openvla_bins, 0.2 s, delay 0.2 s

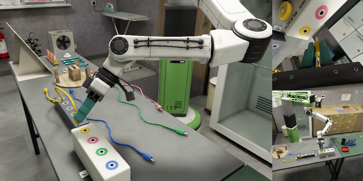R -162 74 644, -57 82 3, 7 8 -99, 15. Base. Camera 1300, 0 -90 -43

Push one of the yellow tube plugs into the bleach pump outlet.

133 128 133 142 102 130 0 128 128 128
